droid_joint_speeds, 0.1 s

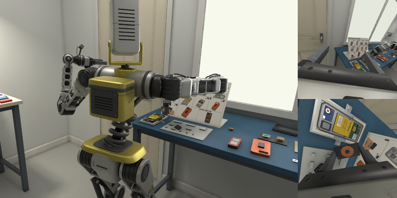R joints 89 37 -95 122 -115 76 -28, 416 -66 92, 36 16 -92, 81 43 39, 73. L joints 7 41 63 130 -70 87 -13, 318 342 361, 77 -64 -7, -64 -77 -1, 110. Torso joints 409. Base. Camera -806 -523 500, 87 41 -26, 44 -90 4

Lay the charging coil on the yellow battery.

[0.13, -0.41, -0.09, -0.32, 0.33, -0.02, -1.22, 0.43, 0.00, 0.00, 0.00, -0.01, 0.00, 0.00, -0.01, 0.00, 0.000, 0.000, 0.000, 0.00]
